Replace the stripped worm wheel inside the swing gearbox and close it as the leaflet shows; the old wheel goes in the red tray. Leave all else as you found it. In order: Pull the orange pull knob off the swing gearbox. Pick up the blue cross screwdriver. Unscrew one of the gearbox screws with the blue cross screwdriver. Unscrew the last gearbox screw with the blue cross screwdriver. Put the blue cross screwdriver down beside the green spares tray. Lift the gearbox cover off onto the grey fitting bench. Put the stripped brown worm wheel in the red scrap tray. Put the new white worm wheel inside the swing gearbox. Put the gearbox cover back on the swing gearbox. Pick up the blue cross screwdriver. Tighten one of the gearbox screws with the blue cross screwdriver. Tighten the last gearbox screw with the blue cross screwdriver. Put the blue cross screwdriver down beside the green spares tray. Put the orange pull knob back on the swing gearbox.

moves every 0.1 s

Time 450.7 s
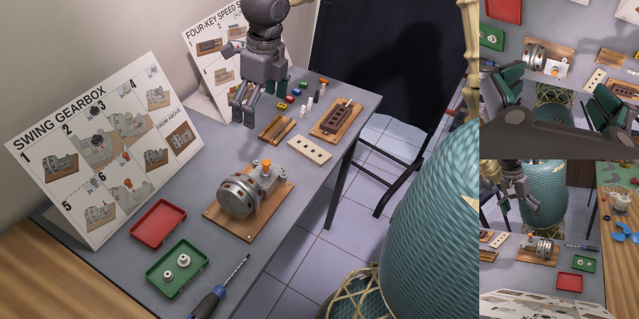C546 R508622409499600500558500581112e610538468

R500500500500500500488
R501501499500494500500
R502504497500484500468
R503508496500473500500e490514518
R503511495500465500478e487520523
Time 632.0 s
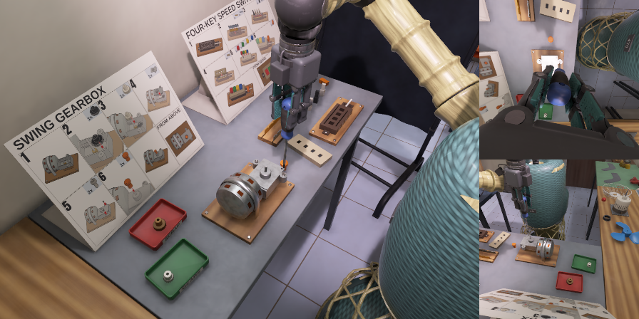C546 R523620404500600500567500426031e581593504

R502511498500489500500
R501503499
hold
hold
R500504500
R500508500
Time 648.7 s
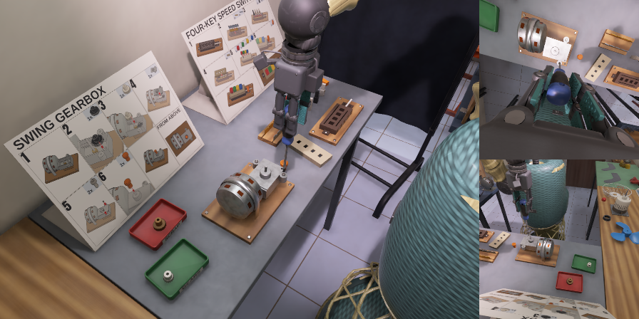C546 R524623403500600500547500588031e624531460

R501500500500443499500
R500500499499443500500e479530543
R501500499499442500500
R501501501499442499500e478533537
R501500500500443499500e477535534
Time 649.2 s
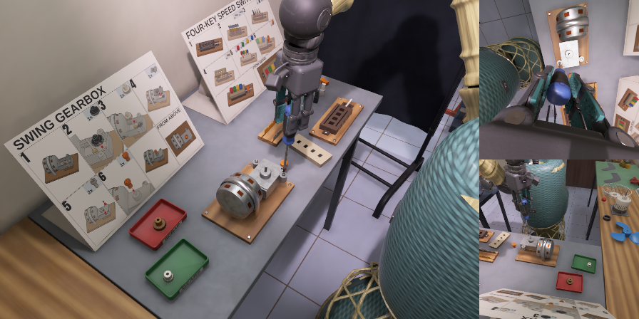C546 R525623403500600500442500581031e613547483

R500500500500442500500
R500500500499442500500e478533526
R500501500499443499500
R499501501500443499500e478533521
R499500501500444500500
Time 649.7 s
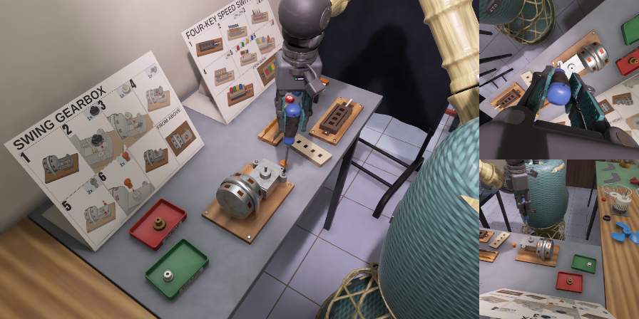C546 R525623404500600500401500484031e600566497

R499500501499445500500e479532516
R499500500499445499500
R499501500500445499500e478532511
R499500499500445500500
R499500499499445500500e479531508
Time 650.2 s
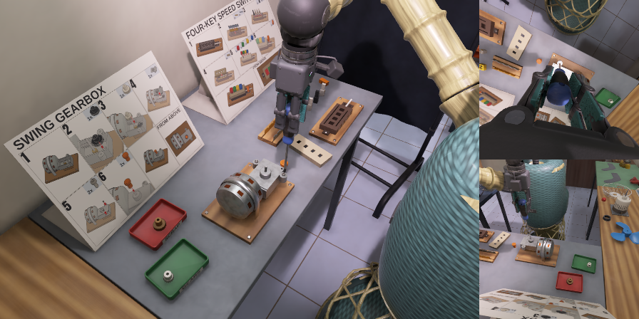C546 R525623404500600500466500406031e589583504

R499500499499445500500
R498501499500445499500e478531504
R499500499500445499500
R499500499500447500500e479531501
R500500499500466500500
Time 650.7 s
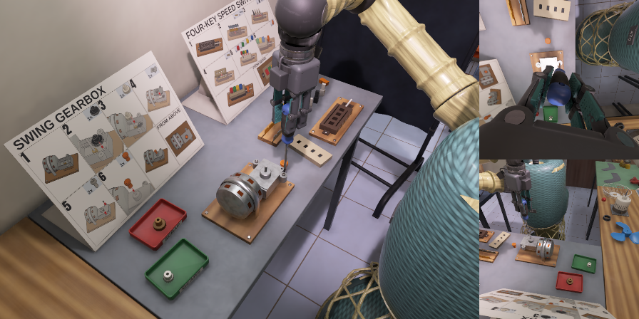C546 R524623404500600500564500423031e578600506

R500501499500488500500
R500499499500498500500
hold
R500500500
R500503499
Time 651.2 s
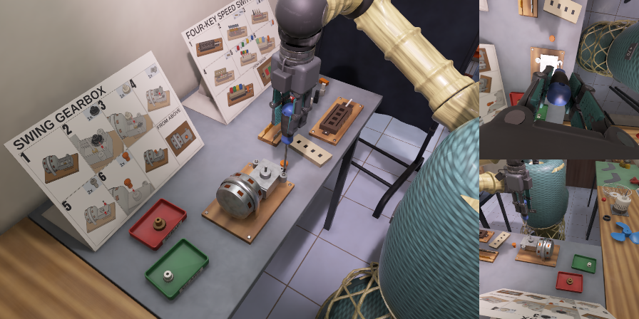C546 R524623404500600500572500431031e576602506

R500506499500503500500
R500505500500521500500
R500503501500543500500e515479500
R501502501501553500500
R501502501501555499500e519471497
